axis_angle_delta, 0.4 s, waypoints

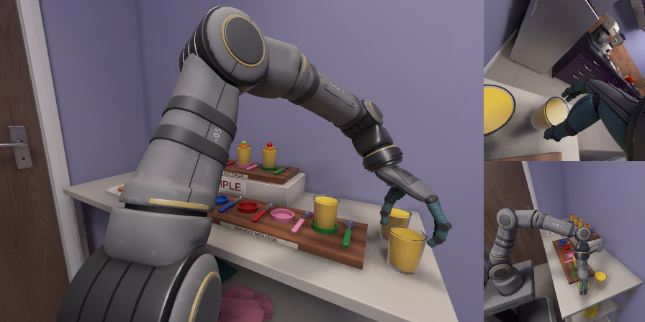R 427 -216 79, 0 0 -100, -50 -87 0, 65, tips 12 0 105, 20 78 105, 6 78 105. Base. Camera -40 -154 283, 83 51 -21, 52 -85 0

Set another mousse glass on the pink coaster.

position: 0.0 0.0 -1.8; gripper: 6.5; thumb: 0.0 0.0 0.0; index: 0.0 0.0 0.0; middle: 0.0 0.0 0.0
base: 0.0 0.0 0.0
